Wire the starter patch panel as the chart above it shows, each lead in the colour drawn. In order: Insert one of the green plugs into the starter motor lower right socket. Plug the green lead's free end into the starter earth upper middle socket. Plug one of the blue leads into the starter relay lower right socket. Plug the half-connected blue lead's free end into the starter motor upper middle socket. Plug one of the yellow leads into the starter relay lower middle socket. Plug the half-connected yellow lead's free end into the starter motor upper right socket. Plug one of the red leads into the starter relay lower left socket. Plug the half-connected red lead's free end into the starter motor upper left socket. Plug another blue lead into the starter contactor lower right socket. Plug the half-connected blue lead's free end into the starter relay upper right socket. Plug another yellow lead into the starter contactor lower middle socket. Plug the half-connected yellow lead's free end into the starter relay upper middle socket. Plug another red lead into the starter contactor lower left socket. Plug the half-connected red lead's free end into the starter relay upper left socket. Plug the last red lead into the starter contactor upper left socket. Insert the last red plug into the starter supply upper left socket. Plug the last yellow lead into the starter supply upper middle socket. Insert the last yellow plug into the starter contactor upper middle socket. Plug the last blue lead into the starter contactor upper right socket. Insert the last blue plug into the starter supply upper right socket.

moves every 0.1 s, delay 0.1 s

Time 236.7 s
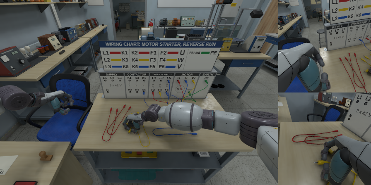C538 R482684372478595479430500571000t522543632i536566633m509554582e605596311 L396629368542591504509500400012t524465633i526419635m509446593e326562238 E500538

hold
R500494501t505515492i494488493m500502498
R501483502499502499500
R503472510497509497500t506514493i495489494
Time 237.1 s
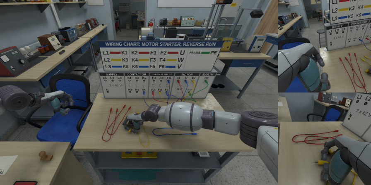C538 R482683371478595478430500572000t523543633i534567634m509555579e606594311 L396629368542591504509500400012t524465633i526419635m509446593e326561237 E500538

R507469518494519495500t505510495i496492496
R508473523492527494500
R509481524490531493500t504512494i499490494
R508486524488532493500t503514493
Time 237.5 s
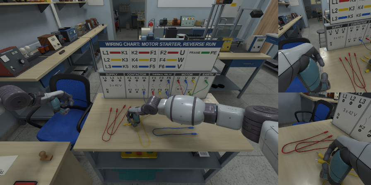C538 R484671379478594476455512588000t526543633i527568635m509556578e605590313 L396629368542591504509500400012t524465633i526419635m509446593e326562238 E500538

R508488524487533495500t503515492i502488493
R508490523487533496500t504516491i503487492
R509491523487532498500t503518491i503485492
R508492524487532499500
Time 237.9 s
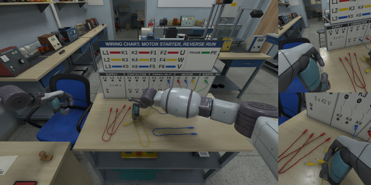C538 R488666388470591470501531595000t526543633i529568636m509556578e599588317 L396629368542591504509500400012t524465633i526419635m509446593e326561237 E500538

R508493524487533501500i501484490
R507494524487533503500
R507496524487532504500t504518491i503484491
R505497524488532506500
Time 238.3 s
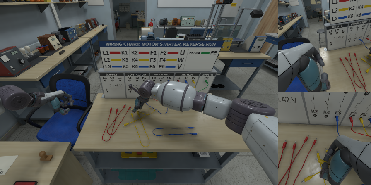C538 R490663397455585471537547580000t525543633i527568636m509556578e594589319 L396629368542591504509500400012t524465633i526419635m509446593e326562237 E500538

R504498525490532507500
R503500525491532508500
R503501524492532510500
R502502525493532511500
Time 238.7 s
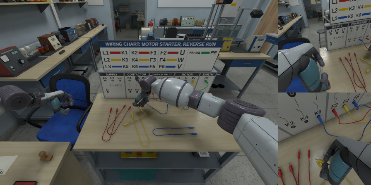C538 R491661408436575484561563547000t526544633i527568636m509556578e589591321 L396629368542591504509500400012t524465633i526419635m509446593e326562237 E500538

R501503525495532512500
R499504525496532512500
R499506527498532512500
R498507532499528511500
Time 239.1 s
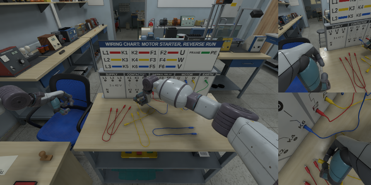C538 R491662422422560516562578507000t526544633i527568636m509556578e584597319 L396629368542591504509500400012t524465633i526419635m509446593e326561237 E500538

R499508538500522509500
R499506537501514506500
R499506530501506502500
R500504519
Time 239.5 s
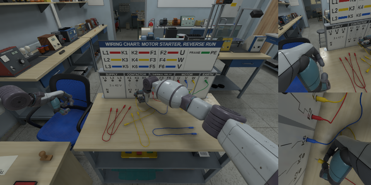C538 R491665437423551537552585491000t526544633i527568636m509556578e573599322 L396629368542591504509500400012t524465633i526419635m509446593e326562237 E500538

R500501509t501518491i504482489
hold
hold
hold
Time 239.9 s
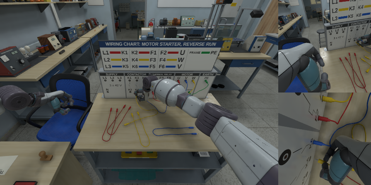C538 R491665441423551538552585491000t525544634i527568636m509556578e571598323 L396629368542591504509500400012t524465633i526419635m509446593e326562237 E500538

R500499501t502521489i504479487
R500500503501499500500t502521488
R500499505501498500500i504479486
R501500505502498499500t503522488i504478486
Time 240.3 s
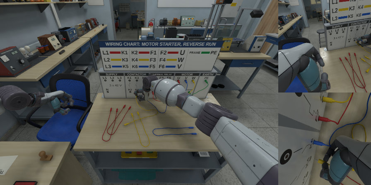C538 R491665441423551538552585492000t524544634i528568637m509556578e570598323 L396629368542591504509500400012t524465633i526419635m509446593e326562237 E500538

R501499505502498499500
R501500504502497499500
R501499505501497500500
R501499505501497500500
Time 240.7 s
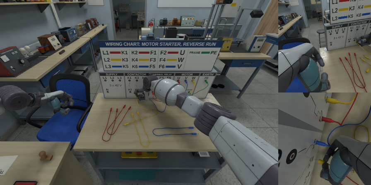C538 R491665443422551537553585495000t524544634i527568637m509556578e569598323 L396629368542591504509500400012t524465633i526419635m509446593e326561237 E500538

R501499505501498499500
R501499506501498499500
R501499506
R500500500500500500500 L500500500
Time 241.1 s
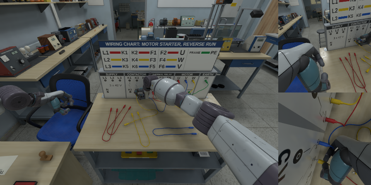C538 R491665445421550535553585498000t524544634i527568637m509556578e568597324 L396629368542591504509500400012t524465633i526419635m509446593e326561237 E500538

hold
hold
hold
hold
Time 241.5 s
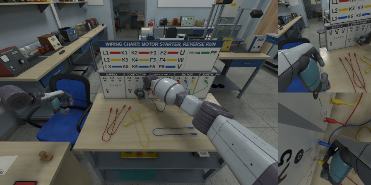C538 R491665445421550536553585498000t523544634i527568637m509556578e568597324 L396629368542591504509500400012t524465633i526419635m509446593e326561237 E500538

hold
hold
R501501499t503518491i504482489m500500498
R501501497t503514493i503486491m500501497
R501501498t502511495i503488493m500500499
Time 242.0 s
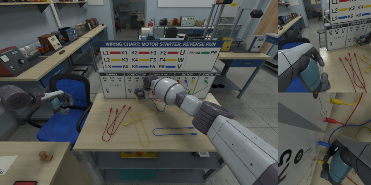C538 R491665445421550535553585498000t523544634i527568637m509556577e568597323 L396629368542591504509500400012t524465633i526419635m509446593e326561237 E500538

R501500501500501500500
R500500504m500499502
R500500505499501500500t501512494i500487493
R500500506t502514493i500486491
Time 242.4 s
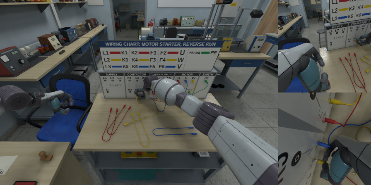C538 R491666445421550536553585497000t524544634i530568637m509556577e568597324 L396629368542591504509500400012t524465633i526419635m509446593e326561237 E500538

R500499507t503516492i502484490m500500501
R500500500t505519490i504481487
Ri504480487
R501501500
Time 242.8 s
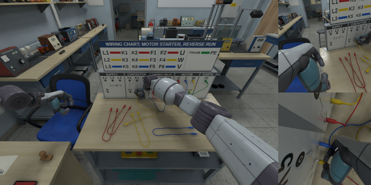C538 R491665445422550537553585496000t522544634i527568637m509556578e567597324 L396629368542591504509500400012t524465633i526419635m509446593e326561237 E500538

hold
hold
hold
Rt505522488i504479485
